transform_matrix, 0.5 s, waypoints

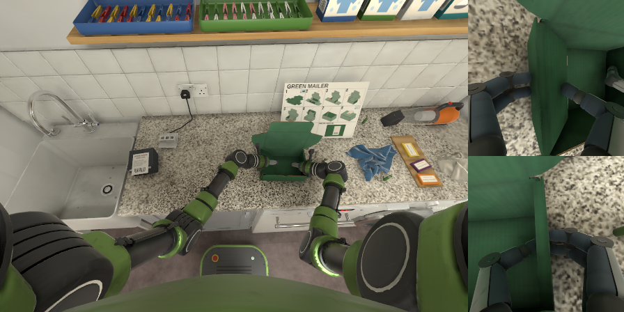R 566 -349 14, 62 -2 -79, -2 -100 1, 5, tips 0 -11 129, 12 11 130, -12 11 130. L 548 -153 39, 38 -35 -86, -15 -94 31, 41, tips 0 29 130, 12 -28 131, -12 -28 131. Base. Head 0 60. Camera 96 1 895, 50 0 -86, 0 -100 0
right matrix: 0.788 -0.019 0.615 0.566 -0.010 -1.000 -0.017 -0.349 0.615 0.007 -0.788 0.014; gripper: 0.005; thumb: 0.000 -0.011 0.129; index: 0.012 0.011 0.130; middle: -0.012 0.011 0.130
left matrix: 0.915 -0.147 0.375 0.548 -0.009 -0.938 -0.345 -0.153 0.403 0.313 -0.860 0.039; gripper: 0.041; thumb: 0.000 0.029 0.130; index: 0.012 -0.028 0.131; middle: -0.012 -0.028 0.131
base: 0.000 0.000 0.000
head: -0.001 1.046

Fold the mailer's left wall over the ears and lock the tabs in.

right matrix: 0.768 -0.017 0.641 0.565 -0.011 -1.000 -0.014 -0.347 0.641 0.004 -0.768 0.002; gripper: 0.000; thumb: 0.000 -0.007 0.126; index: 0.012 0.009 0.128; middle: -0.012 0.008 0.129
left matrix: 0.914 -0.044 0.404 0.553 -0.006 -0.995 -0.095 -0.154 0.406 0.084 -0.910 0.024; gripper: 0.040; index: 0.012 -0.027 0.131
